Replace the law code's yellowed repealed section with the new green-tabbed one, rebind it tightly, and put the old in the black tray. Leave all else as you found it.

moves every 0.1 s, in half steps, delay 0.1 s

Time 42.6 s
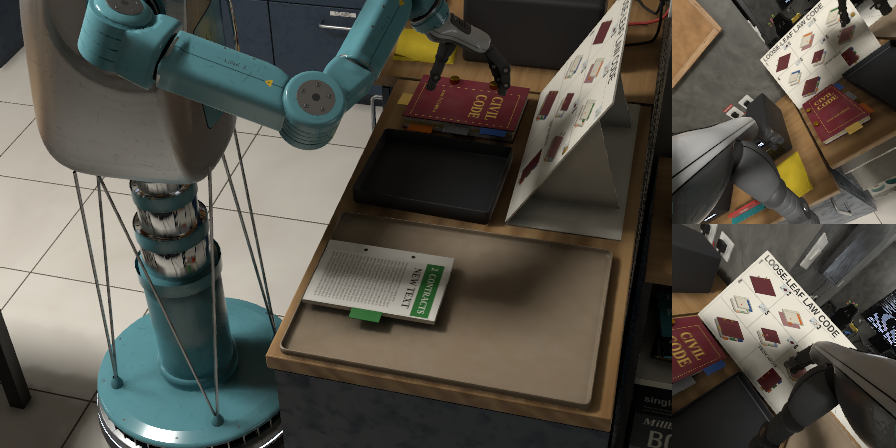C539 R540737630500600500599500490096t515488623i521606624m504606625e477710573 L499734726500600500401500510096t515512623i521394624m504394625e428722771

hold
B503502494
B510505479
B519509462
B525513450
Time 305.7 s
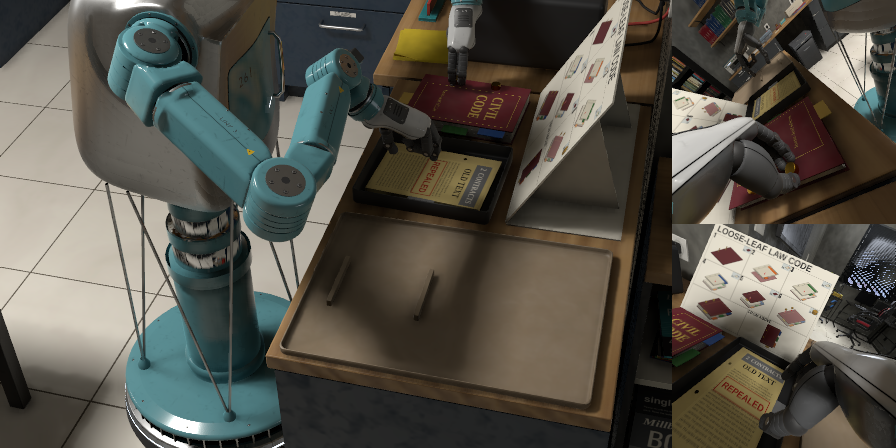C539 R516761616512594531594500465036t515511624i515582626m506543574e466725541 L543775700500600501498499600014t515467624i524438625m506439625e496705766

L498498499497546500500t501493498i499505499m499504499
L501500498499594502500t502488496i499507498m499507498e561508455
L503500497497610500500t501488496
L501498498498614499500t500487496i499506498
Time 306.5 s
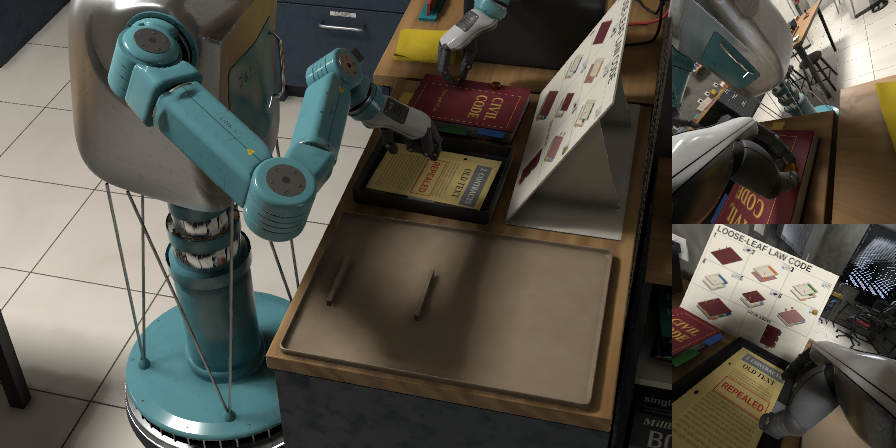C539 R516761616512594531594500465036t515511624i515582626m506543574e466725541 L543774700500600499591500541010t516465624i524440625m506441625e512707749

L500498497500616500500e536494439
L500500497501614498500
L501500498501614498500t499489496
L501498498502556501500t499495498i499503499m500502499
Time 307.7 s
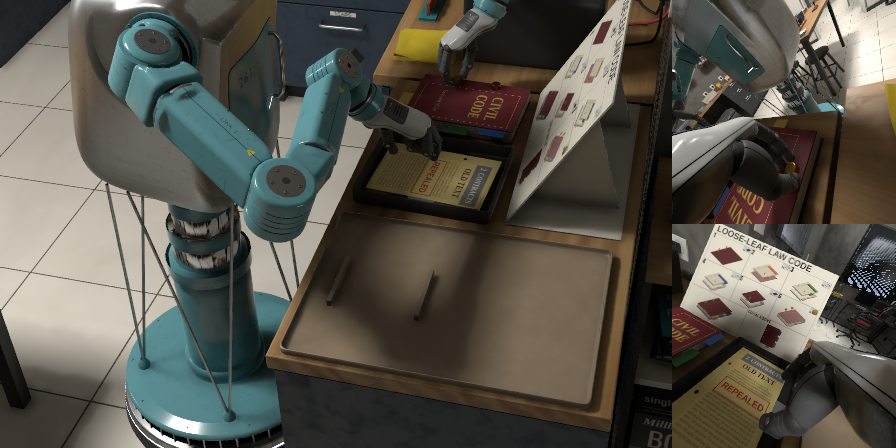C539 R516761616512594531594500465036t515511624i515582626m506543574e466726541 L543774700500600500577500564015t516468624i524437625m506439625e511708750

L497500500500388500500t499502501
L496500502500390500500t499500501i500502500m501500500
L496500502500394497500t500496499m500503499
L497500500498436499500t501490497i499505499m500506498
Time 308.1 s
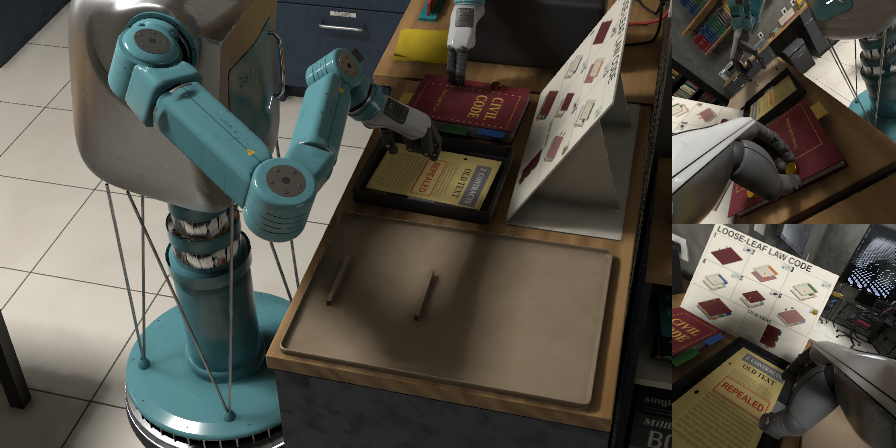C539 R516761616512594531594500465036t515511624i515582626m506543574e466726541 L543774700499600501505499600015t515469624i524438625m506439625e497705765

L498500499498516499500t501487496i499507498m500507497
L501502498500580500500e552506463
L501500498497606500500i499506498
L500500497497614500500
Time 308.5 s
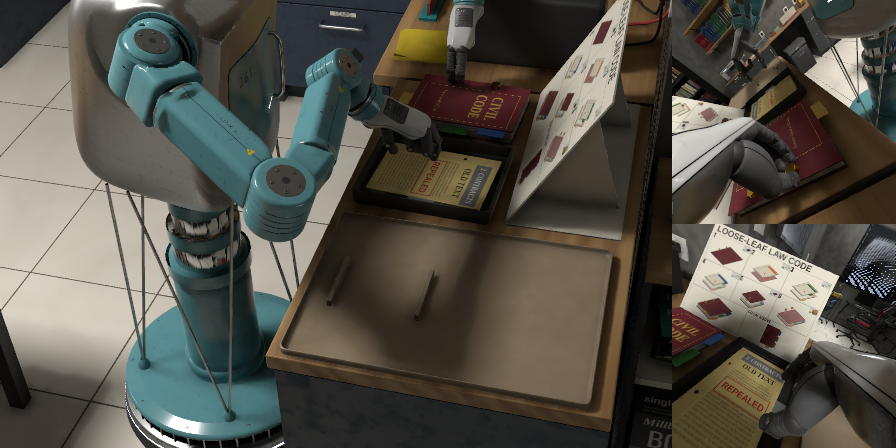C539 R516761616512594531594500465036t515511624i515582626m506543574e466725541 L543774700499600500523500597010t516465623i524440625m506442624e497705765

L500500497500616500500i499506498
L500500497500614500500e564504423
L500500500500614500500
L500500500501616498500
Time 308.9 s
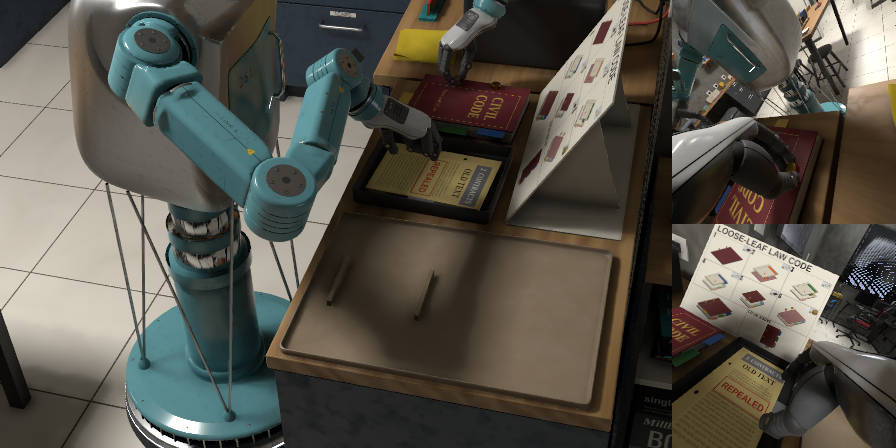C539 R516761616512594531594500465036t515511624i515582626m506543574e466725541 L543774700500600499588501548010t516465624i524440625m506442624e511707750

L500500500501616498500e540496437
L500500500503614500500
L500500500503614500500t500490497m500504499
L500500500500600500500e513488472
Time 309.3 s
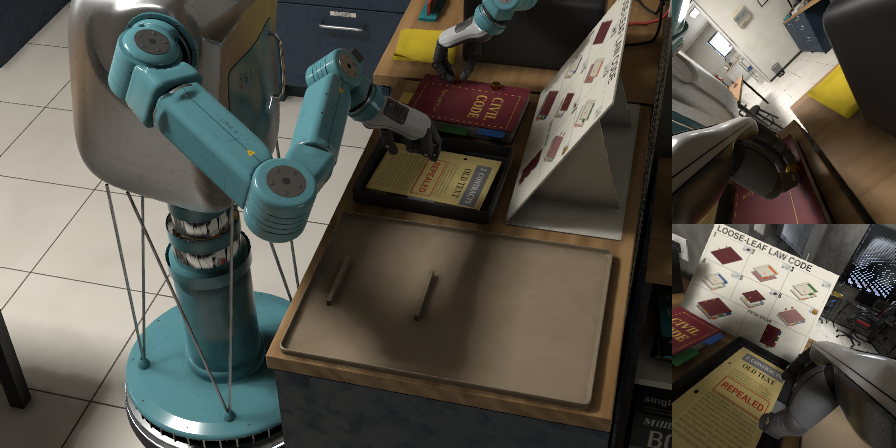C539 R516761616512594531594500465036t515511624i515582626m506543574e466726541 L542774699500600500594500466010t516465623i524440625m506442624e519707737

L502500501500558500500t500489496m499505498
hold
Lt500490497m500506498
hold
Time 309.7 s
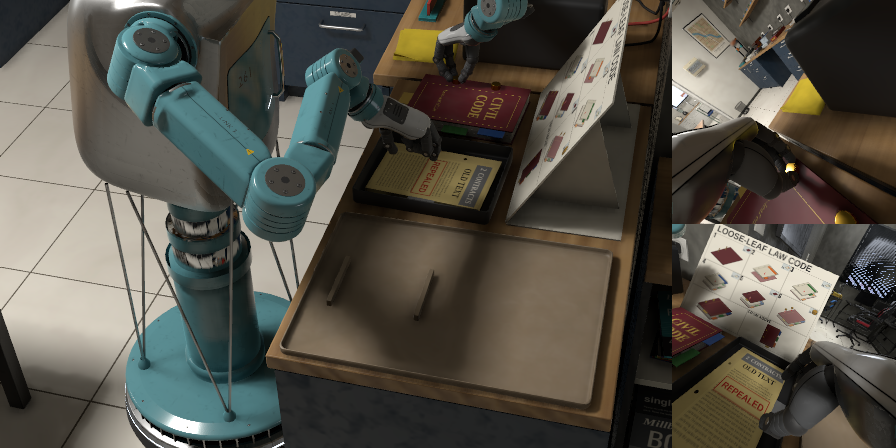C539 R516761616512594531594500465036t515511624i515582626m506543574e466725541 L543774699499600500576500435009t515464623i524440625m506441625e521705734

L502500501500484500500t500494498i499504499m500504499
L502500501501442498500t500498499i500501499m499501499
L502502501501404498500t500501500i500499500m499499500
L502502501500388500500t501501500i500498500m500499499
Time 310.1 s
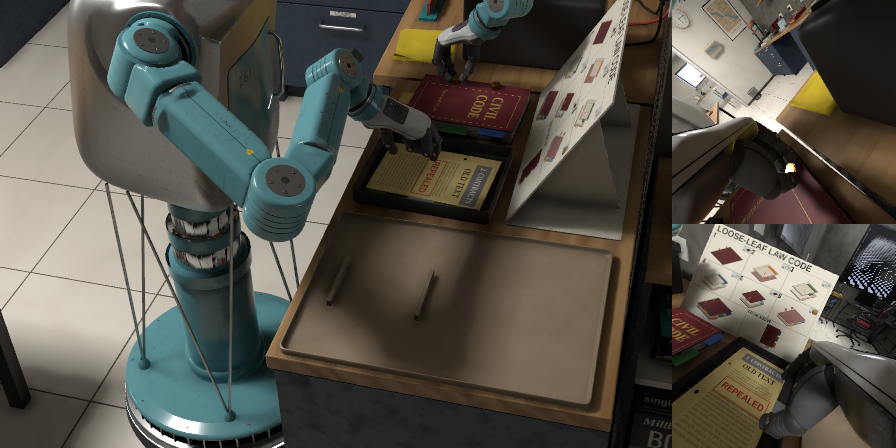C539 R516761616512594531594500465036t515511624i515582626m506543574e466725541 L543774699500600500590500457011t514466623i524439625m506440625e520706735

L500500503500386500500t501501500e474502549
L499500502500386500500
L499500502500386500500
L499500502500386500500
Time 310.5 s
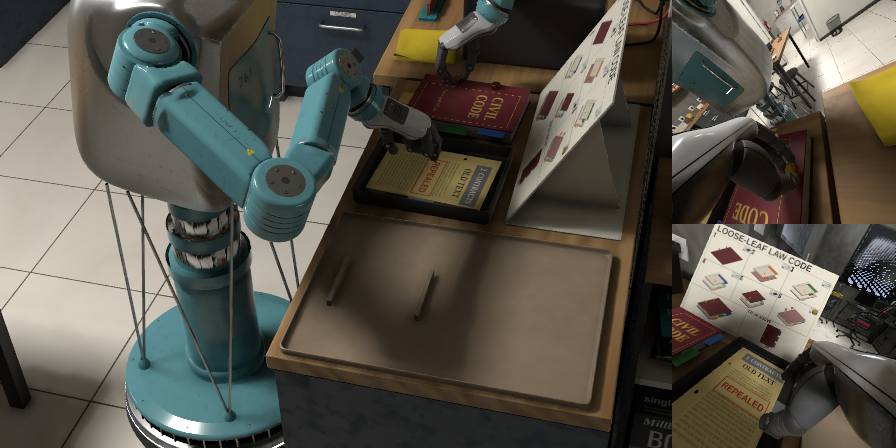C539 R516761616512594531594500465036t515511624i515582626m506543574e466725541 L543775700500600501592500538014t515467623i524437625m506439625e515707744

L499500502500386500500e434490578
L499498502498386499500
L499498502498386499500t500499501i500503500m501501501
L497500500498390499500t500499500i499501500m501500500
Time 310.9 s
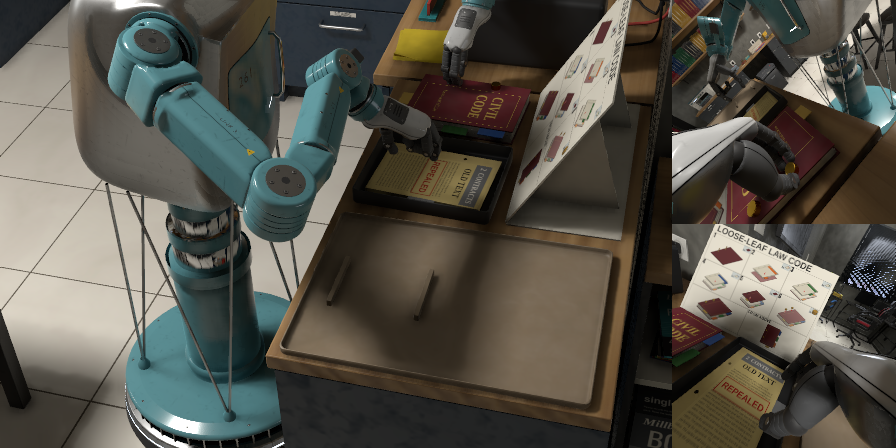C539 R516761616512594531594500465036t515511624i515582626m506543574e466725541 L543774700500600501534499594014t515467623i524437625m506439625e502706760

L498500499498408499500t501494498i499503499m500503499
L498500499497480500500t501488496i499505498m499505497
L500500500497558500500e536502476
L501500498497600500500t502490497i499506498m500506498
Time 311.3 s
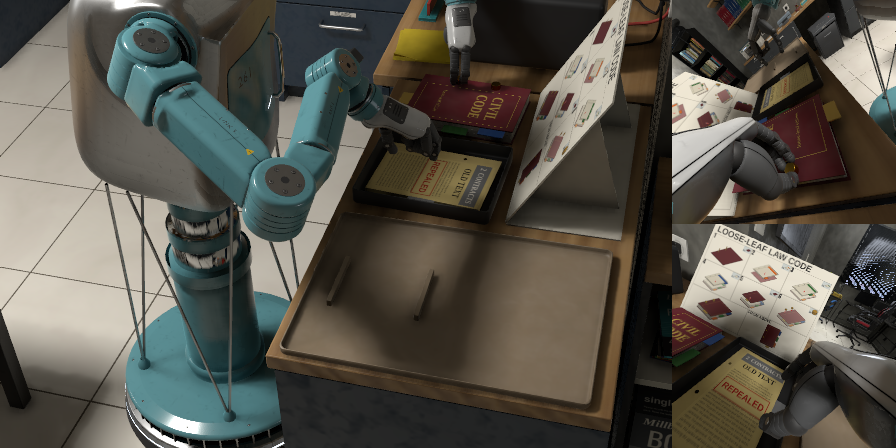C539 R516761616512594531594500465036t515511624i515582626m506543574e466725541 L542775700500600501497499600010t515465623i524439625m506440624e492704768

L501498498499610502500
L500498497499614502500
L501500498500614500500t500490497e571508421
L501500498500614500500
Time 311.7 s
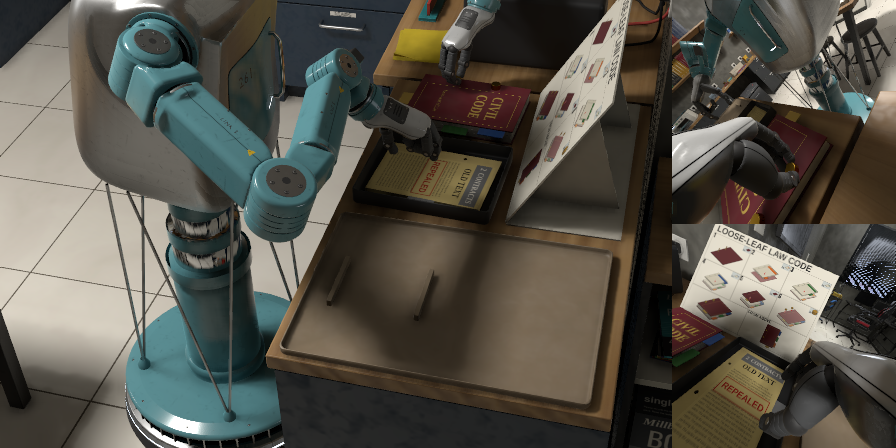C539 R516761616512594531594500465036t515511624i515582626m506543574e466726541 L543775700500600499570501571010t516465623i524439625m506441625e506707756

L500498500500614500500
L500498500500614500500e544498432
L500500500501614498500
L500500500501614498500
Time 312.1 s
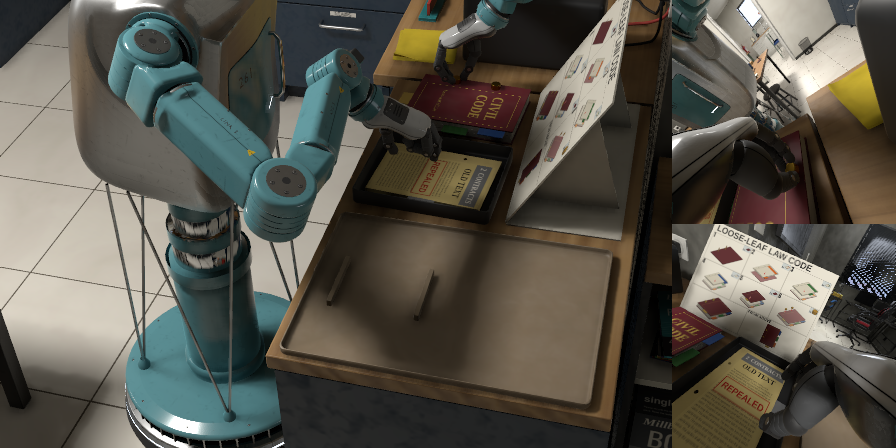C539 R516761616512594531594500465036t515511624i515582626m506543574e466726541 L543774700500600499600500495010t516465623i524439625m506441625e517707741

L500498500502606501500t499491497m500504498e516490466
L500498500502538501500t500496499i500502499m500502499
L502500501501450498500t501500500i500499500m500499500
L502502501501398498500t501501500i500498500
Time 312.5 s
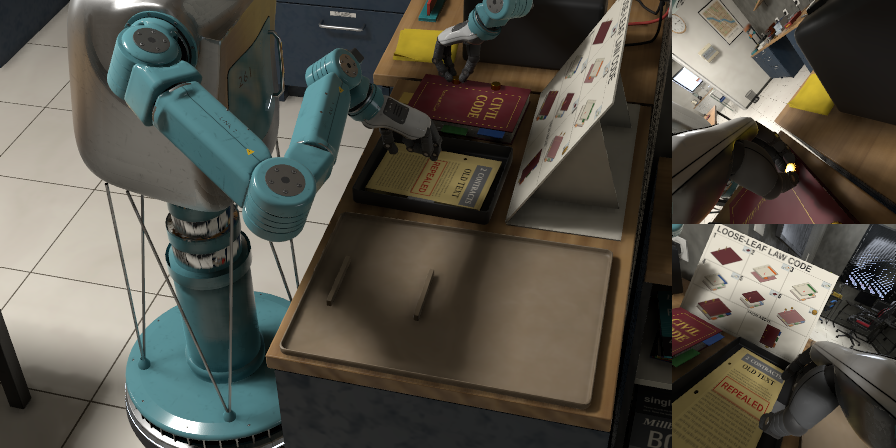C539 R516761616512594531594500465036t515511624i515582626m506543574e466725541 L543774699500600500587500451010t515465623i524439624m506440625e520706734

L500500503500386500500t501501500e478504544
L499500502500386500500
L499500502500384500500
L500500500499384502500e448496574
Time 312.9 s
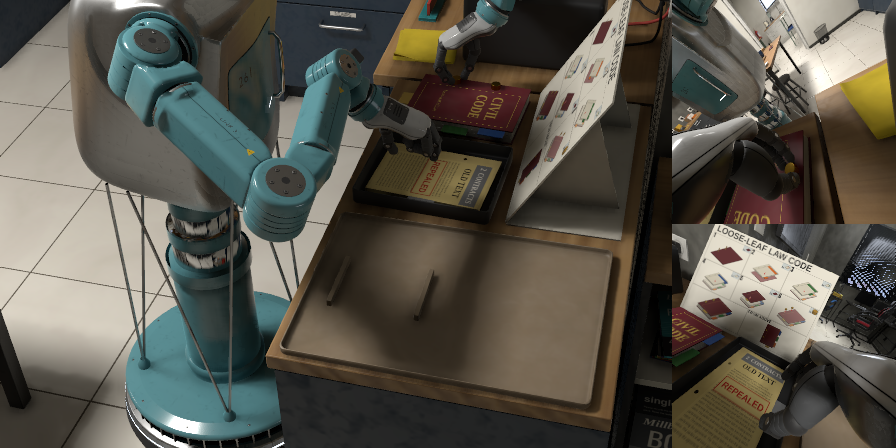C539 R516761616512594531594500465036t515511624i515582626m506543574e466725541 L543774700500600501596499530014t516467623i524437625m506438625e516707743

L500500500499384502500i500501500
L500500500500384500500
L497498500498384499500t500503501i500499501m500502500
L497498500498388499500t500499500i500499500
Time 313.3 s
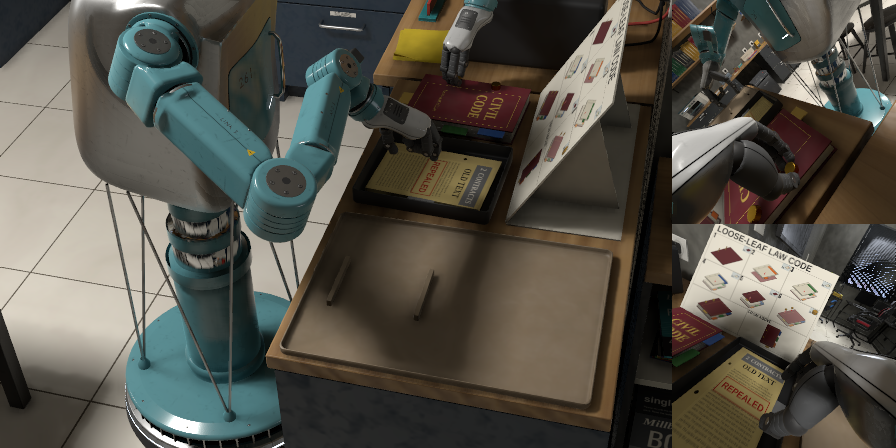C539 R516761616512594531594500465036t515511624i515582626m506543574e466726541 L543775700500600502542499591014t516467624i524438625m506439625e504707758

L499498502498392499500t500493498i499502499m500504498
L500498500497448500500t501487496i499505498m500506497
L500498497496530502500e519498487
L503498497497586500500i500505499m500506497
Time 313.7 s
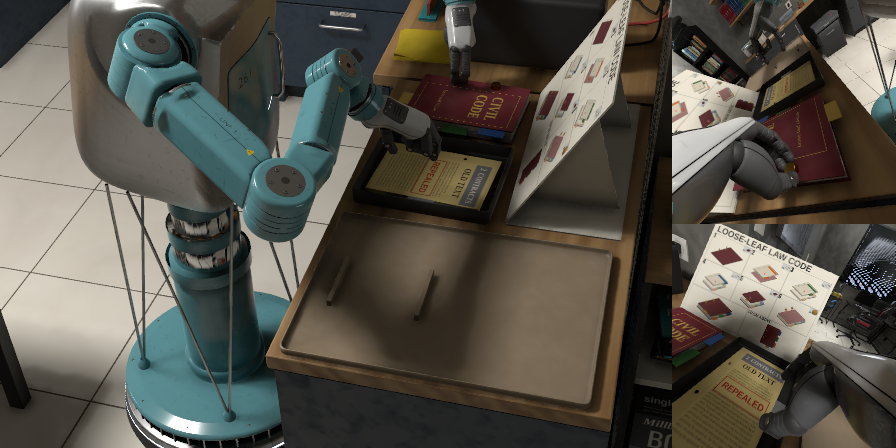C539 R516760616512594531594500465036t515511624i515582626m506543574e466726541 L542775700500600501493499600011t515465623i523438624m506440625e492704769

L500498497497606500500
L500498497499612502500i499505499
L500498497499614502500t500490497m499505498e572508424
L498498499500614500500
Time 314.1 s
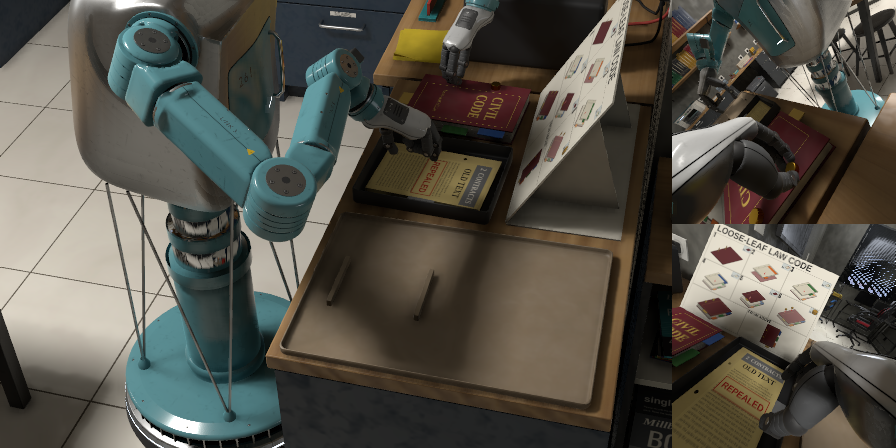C539 R516761616512594531594500465036t515511624i515582626m506543574e466725541 L543775700500600500564500576010t516465623i524438625m507441624e505707757

L498498499500614500500
L498500499502614501500e545500431
L500500500502614501500
L500500500501612498500
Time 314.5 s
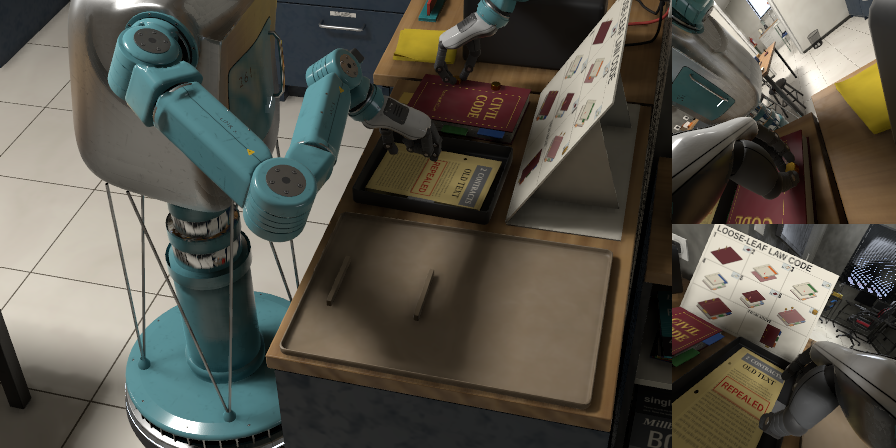C539 R516761616512594531594500465036t515511624i515582626m506543574e466725541 L543774700499600499600501503010t516464623i523438625m505441624e516708742

L500500500501612498500i499506498e517488464
L500498500500574500500t500494498i500503499m500503499
L502500501502494501500t500499500i500501500m500501500
L500500503500432500500t500501500i500499500m500499500
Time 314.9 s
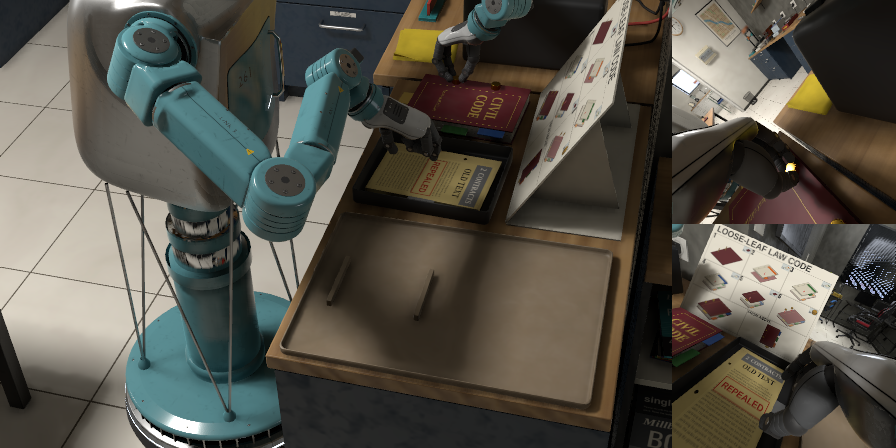C539 R516761616512594531594500465036t515511624i515582626m506543574e466725541 L543774699499600500583500445010t516464623i523438625m505441624e520706734

L500500503500408500500t500501500i500499500
L500500503500404500500i500499500e481502539
L500500500500402500500
L500500500500402500500i500501500
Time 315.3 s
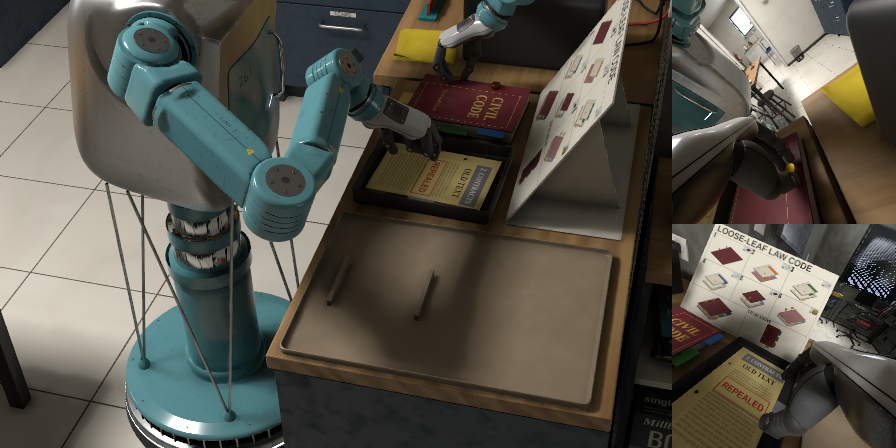C539 R516761616512594531594500465036t515511624i515582626m506543574e466725541 L543774700500600500600500506013t515466623i523437625m505439625e518707740

L499502502500404500500t501500500
L499500502500404500500t500503501i500503501m501499501e454492564
L500500500500404500500t500499500i500501500m501501500
L500498500499420502500t501492498i500502499m501503499
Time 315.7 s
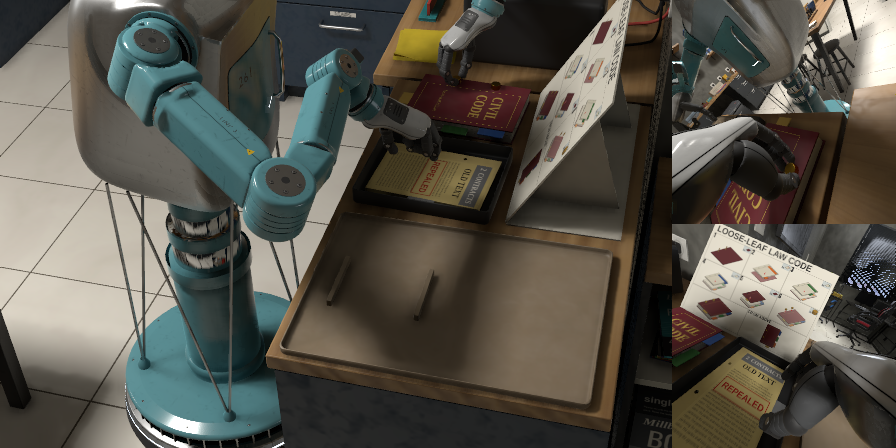C539 R516761616512594531594500465036t515511624i515582626m506543574e466725541 L543774700500600501573499569014t515468624i524438626m506439625e510707752

L500498500497456500500t501487496i499505498m500506497
hold
Li499505498m499507497
Lt501489497
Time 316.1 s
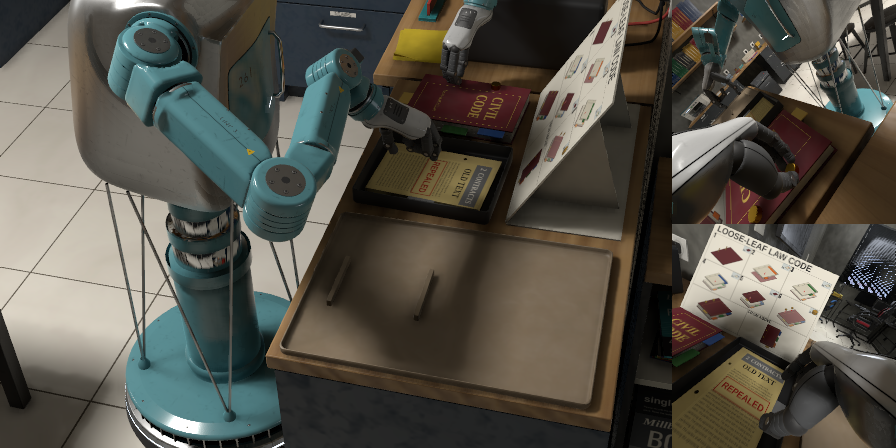C539 R516761616512594531594500465036t515511624i515582626m506543574e466725541 L543774700500600500551500586010t515465623i524439625m506440624e504706759

L500500497500514500500t501490497m500505498
L501502498500544500500t501492498i499503499m500503499
L501502498500568500500t501495499i500502500m500502500
L500502500500578500500t500497499i500501500m500501500e545502446
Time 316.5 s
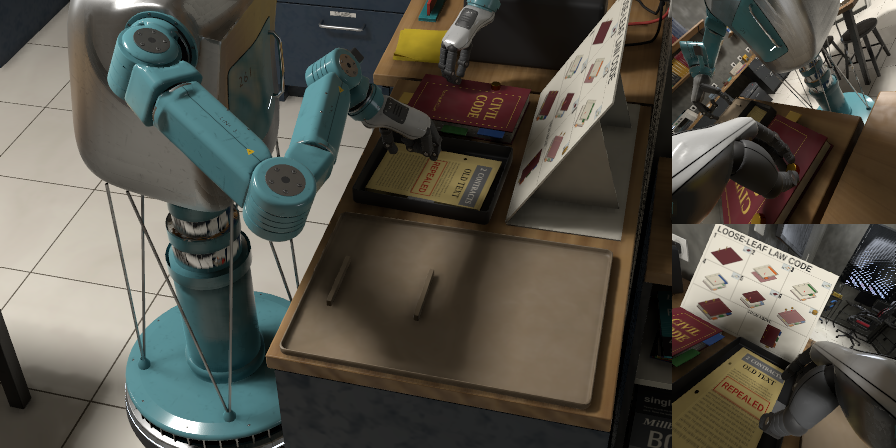C539 R516761616512594531594500465036t515511624i515582626m506543574e466725541 L543774700500600500568500574009t516465623i523439625m506441624e506707756

L498502499500580500500t499497499m500501500
L498502499502580501500t498496499
L500502500502580501500t498495498i499503499
L500502500500580500500t499493498m500502499e527496455
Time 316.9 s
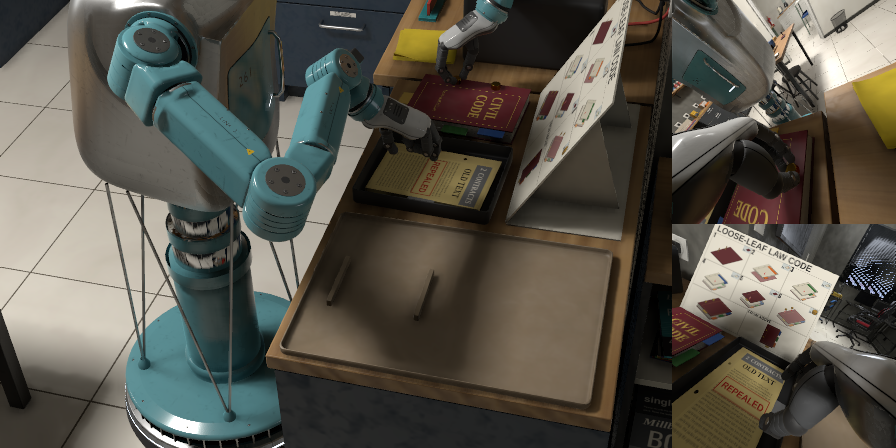C539 R516761616512594531594500465036t515511624i515582626m506543574e466725541 L543774700500600500597500524011t516466624i524439625m506441625e514708745

L500502500500578500500
L498502499500578500500t500492498i500504499m500504499
L498502499502578501500
L500502500500578500500e512490479
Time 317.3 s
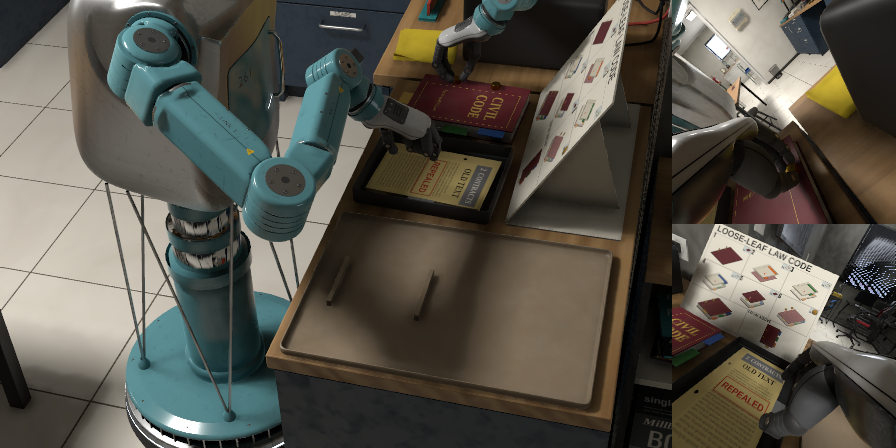C539 R516761616512594531594500465036t515511624i515582626m506543574e466725541 L543774700500600499594500467010t516465624i524439625m506441625e519707737

L500502500500544500500t500495498i499502499m500502499
L500502500501472498500t499500500i499500500m500500499e499494504
L500504503501416498500t500501500i500499500m500499500
L500502503500394500500t500502500i500498500m500498500
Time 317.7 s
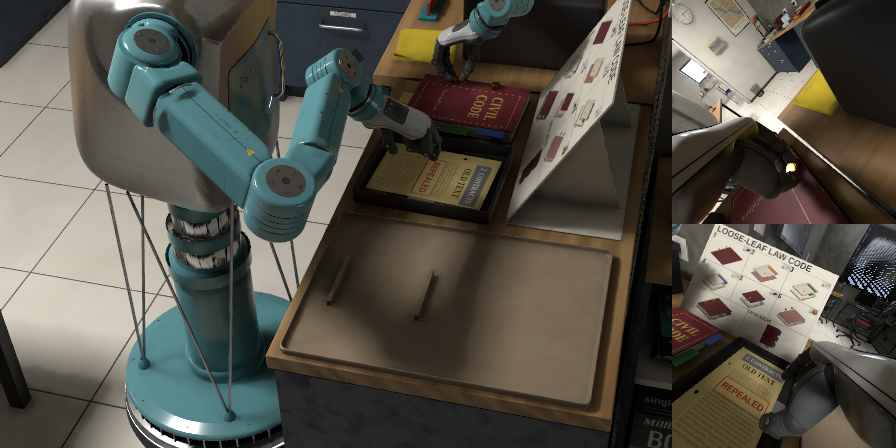C539 R516760616512594531594500465036t515511624i515582626m506543574e466725541 L543774699500600500592500460011t515466624i523439625m506440625e520706735

L499502502502390501500e474504546
L499500502502390501500
L500500503500390500500i500501500
L499500502498392499500
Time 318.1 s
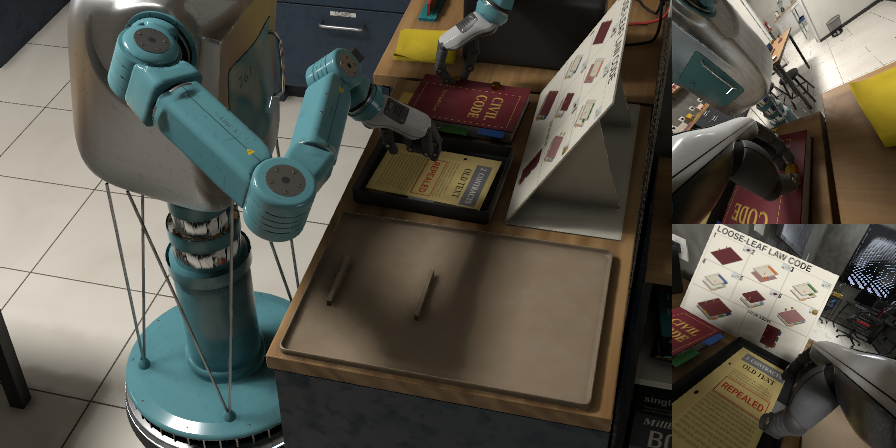C539 R516761616512594531594500465036t515511624i515582626m506543574e466725541 L543775700500600501593500538015t515468624i523437625m506439625e515707744

L499500502500392500500e440488575
L499498502500390500500
L498498499498390499500t500502501i500503501m500502501
L497498500498390499500m500499501
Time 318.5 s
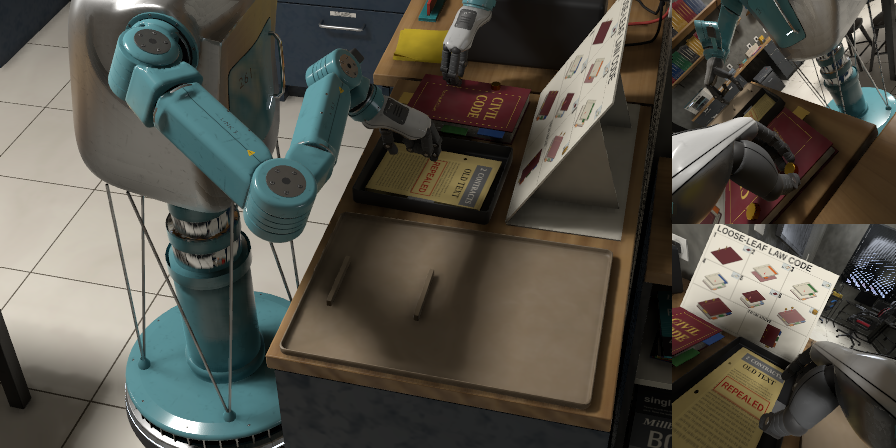C539 R516761616512594531594500465036t515511624i515582626m506543574e466726541 L543775700499600501537499593014t515468624i524438625m506439625e503705759

L497498500498412499500t500498500i500500499m500501500
L498498499497454500500t500492498i500502498m500503498
L501498498497486500500t501487496i499504498m500506497
L501500498498498499500t501487496m500506497
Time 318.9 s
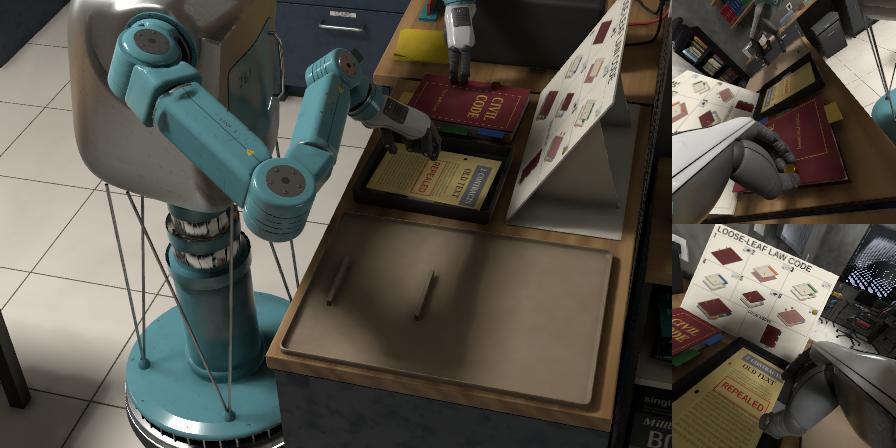C539 R516761616512594531594500465036t515511624i515582626m506543574e466726541 L542775700499600500488500599012t515467624i524440624m506440625e492704768

Li499505499
Lm500505498
L501500498500516500500
L500500500500546500500
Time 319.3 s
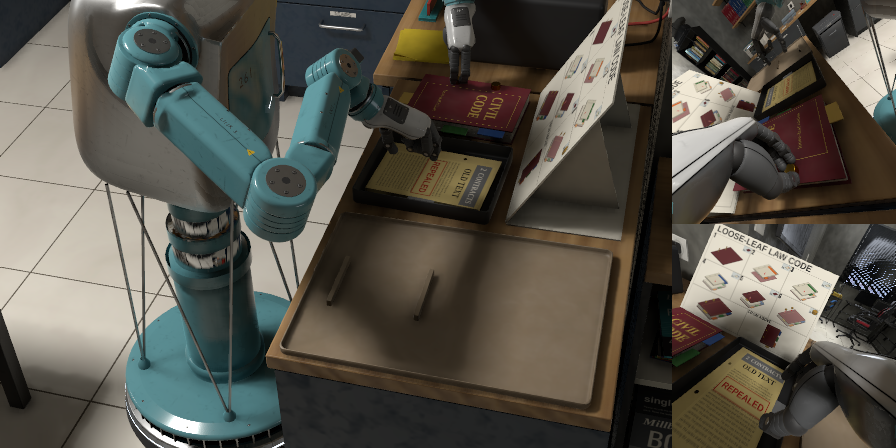C539 R516761616512594531594500465036t515511624i515582626m506543574e466726541 L542774700500600500489500599010t516466624i523441625m506441624e492704769

L501502498500570500500e547504466
L501502498500580500500
L501502498500582500500
L501502498500584500500
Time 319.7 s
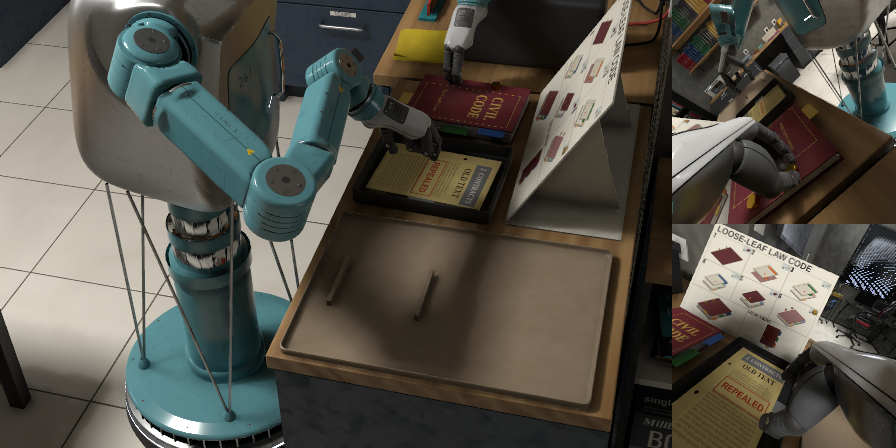C539 R516761616512594531594500465036t515511624i515582626m506543574e466725541 L542774700500600500538500593010t517465624i524440625m506441624e500705763

L500502500500584500500
L500502500502582501500t497489496i499506498m500503499e548504443
L500504500502582501500
L500500500500496500500
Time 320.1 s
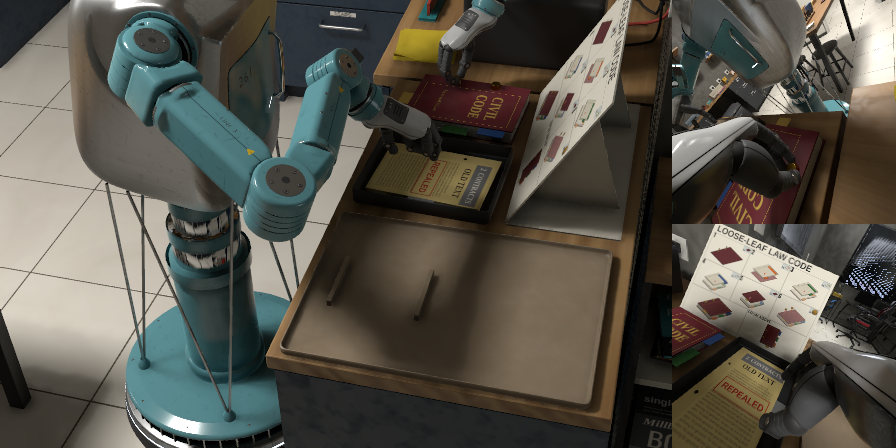C539 R516761616512594531594500465036t515511624i515582626m506543574e466725541 L543774700500600500584500555009t518465623i524440625m506442624e510707751

Lt495490497
hold
Lt499493498m500502499
Lt499498500i499504499m500500501
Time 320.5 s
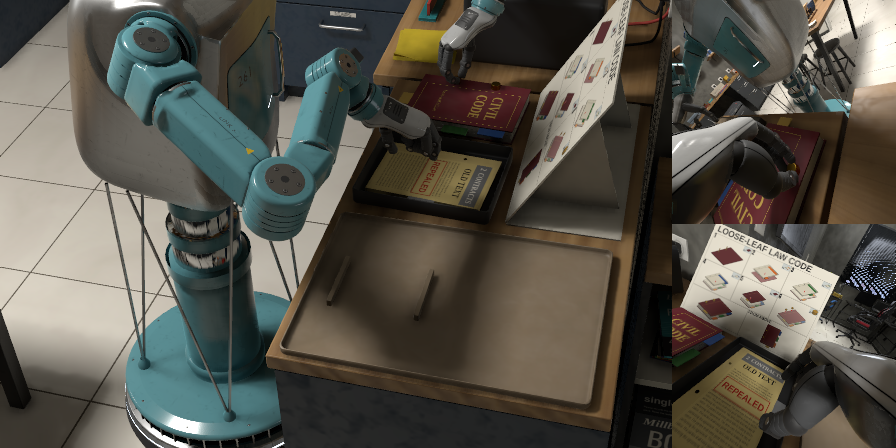C539 R516761616512594531594500465036t515511624i515582626m506543574e466725541 L543774700500600499578500562008t515464623i524440625m506442624e510707752

L500502500500502500500
L500502500500518500500
L500502500500540500500
L500502500500554500500
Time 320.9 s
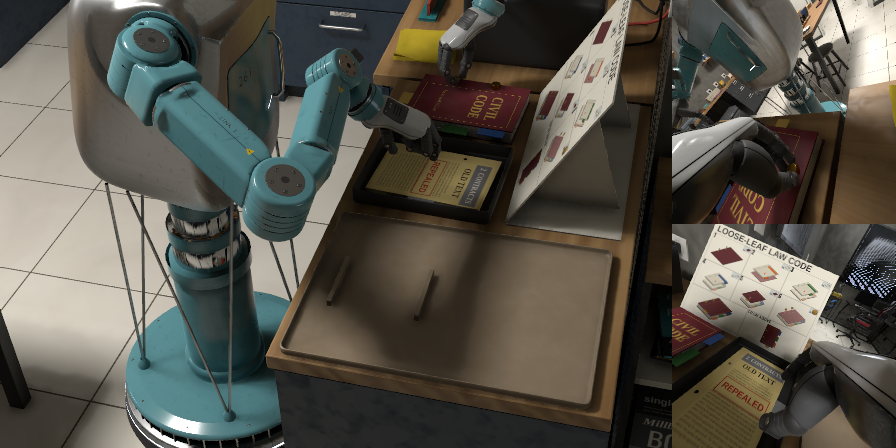C539 R516761616512594531594500465036t515511624i515582626m506543574e466725541 L543774700500600499584500555010t515465624i523440625m506441625e511707751

L500502500500558500500e525496464
L500502500500558500500
L500502500501558498500t499497499i500503499m500499500
L500502500501558498500t499495499i500504499m500501500
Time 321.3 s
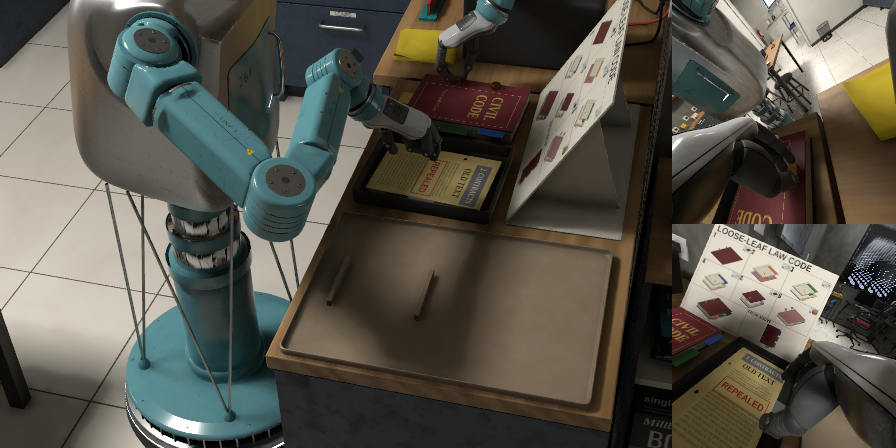C539 R516761616512594531594500465036t515511624i515582626m506543574e466725541 L543774700500600499599500516009t515465624i523440625m506442625e516707744

L500502500501560498500
L500504500502560501500
L500504500502558501500i499504499e512492476
L502504501500540500500t500496499
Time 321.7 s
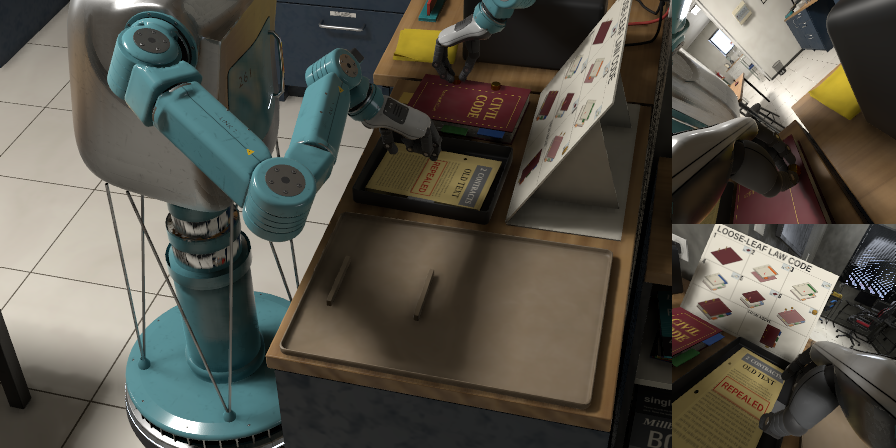C539 R516761616512594531594500465036t515511624i515582626m506543574e466725541 L542774699500600499596500473008t514464624i524441625m506442625e519707738

L502504501501518498500i499503499
hold
Lt500497499
L500500500500500500500t500498499
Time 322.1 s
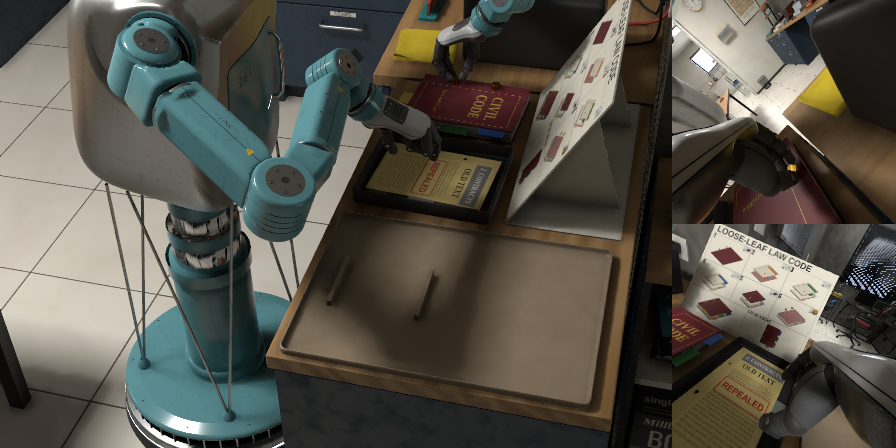C539 R516761616512594531594500465036t515511624i515582626m506543574e466725541 L542774699500600500592500461007t515464624i523441625m506442625e520706736

hold
Li500504499
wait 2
L502504501500462500500t500499500i500501500
L500506503500422500500t500500501i500499500
L500506503500406500500t500501500i500498500m500499500
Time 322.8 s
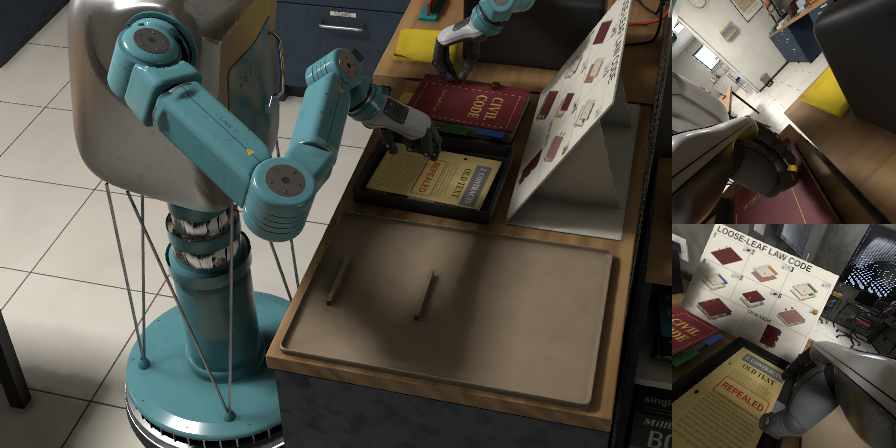C539 R516761616512594531594500465036t515511624i515582626m506543574e466725541 L542774699500600500596500470007t515464624i524442625m506442625e519706737

L500506503500404500500t501502500i500497500m500498500e473502548
L500506503499404502500t501502499i499497500m500498500
L499506502499404502500t501502500i499497500m500497500
L499504502500404500500t501502500
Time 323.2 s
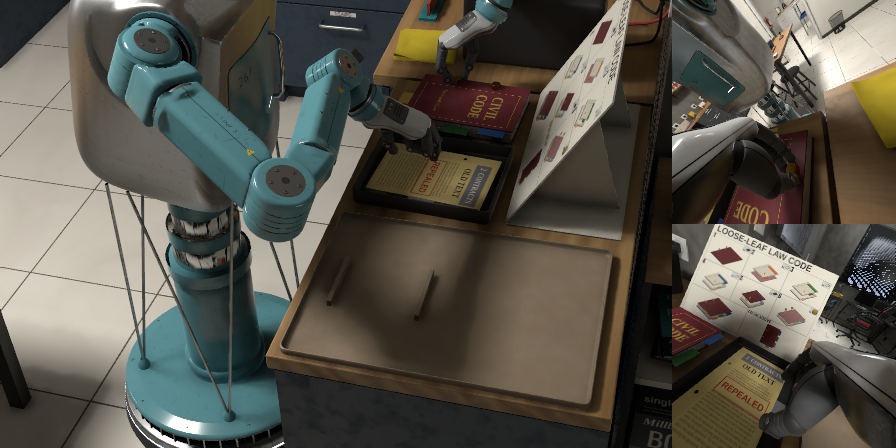C539 R516761616512594531594500465036t515511624i515582626m506543574e466725541 L543774700500600500592500538013t514467624i524439625m506440626e514707747

L499502502500404500500e447488563
L500502500497404500500i500501500
L500502500497404500500t500498501m500503500
L499502502500404500500t500496500i501503500
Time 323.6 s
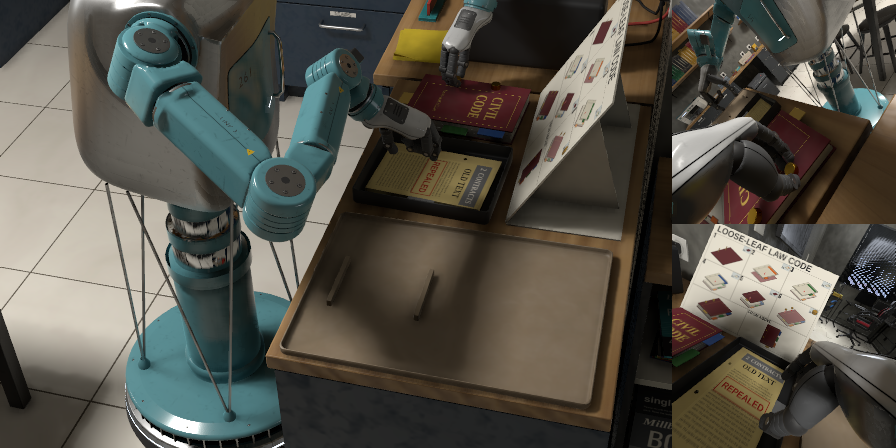C539 R516761616512594531594500465036t515511624i515582626m506543574e466725541 L542775700500600500546500589016t515469624i523437625m506438625e503706760

L499502502500412500500t500499500i501503500
L497502500497444500500t501497499i500499500
L497502500497478500500t502492498i499501500m500503499
L500502500t502486496i499503499m500505498
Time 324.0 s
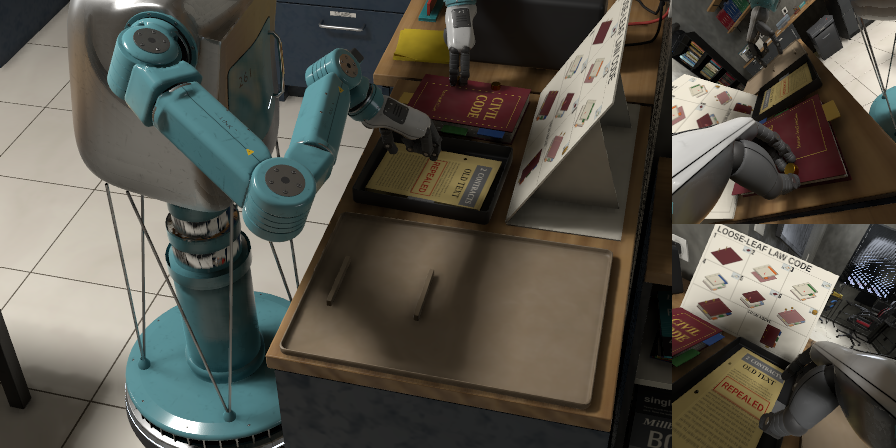C539 R516761616512594531594500465036t515511624i515582626m506543574e466725541 L542775700500600500490501599013t514468624i524439625m506440625e492704768

Lt502485495i499505498m500506497
L498500499500506500500t502485495i499506498m500506497
L500500497500534500500
L500500497500564500500
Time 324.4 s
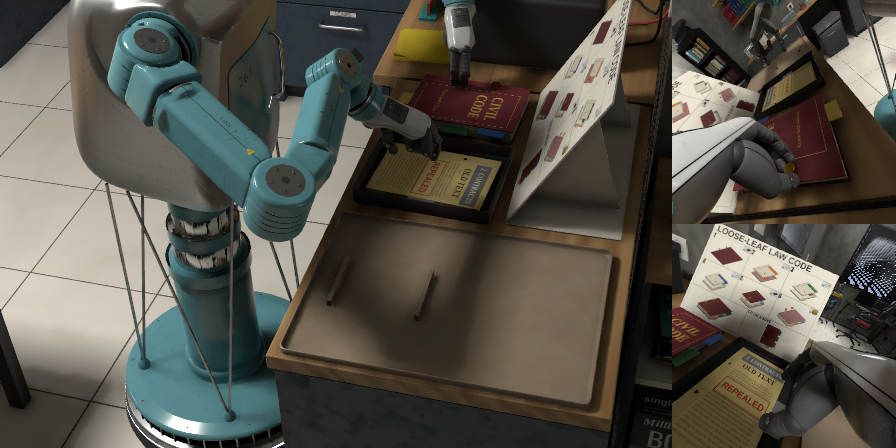C539 R516761616512594531594500465036t515511624i515582626m506543574e466725541 L542775700500600499489501599011t514466624i523439625m506441625e492704769

L500500497500578500500e551508462
L498500499500582500500
L498498499500582500500
L498498499502582501500
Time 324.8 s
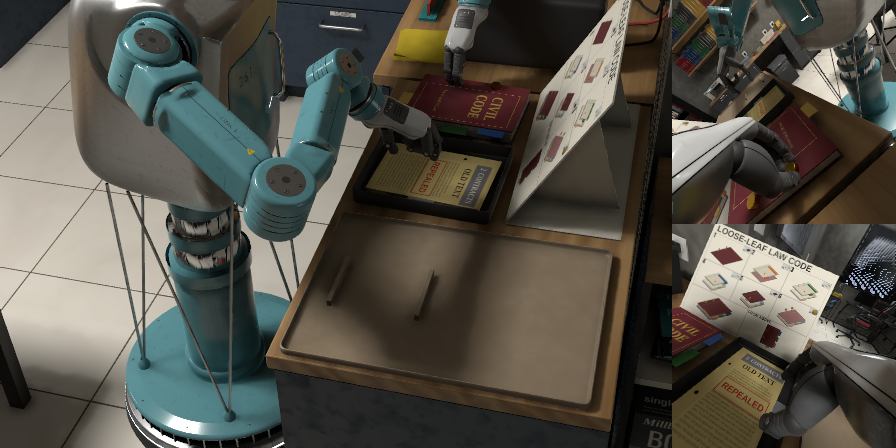C539 R517761616512594531594500465036t515511624i515582626m506543574e466725541 L543775700501600499540501592009t517466624i523439625m506443624e501706761

L497498500502582501500t498487496i499507498m500502500e549504445
L497500500501582498500
L500500500500490500500
Lt498488496i499509497
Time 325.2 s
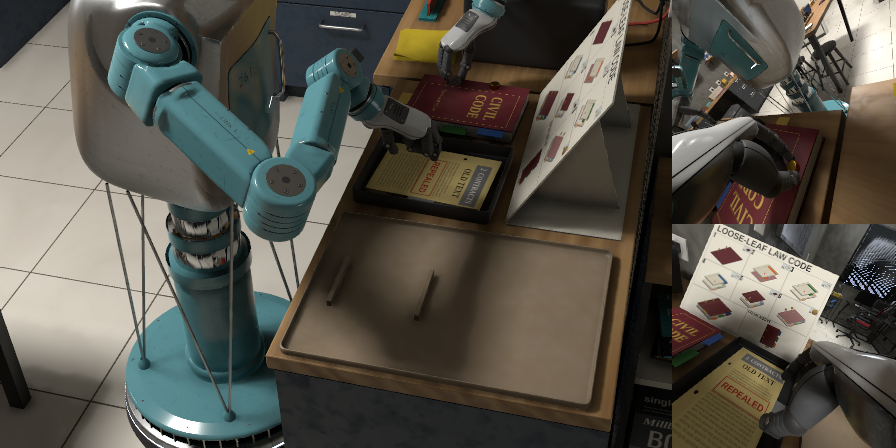C539 R517761616512594531594500465036t515511624i515582626m506543574e466725541 L543775699500600499584500554008t516464624i523438625m506445624e511707750

hold
hold
hold
L499500502500528500500
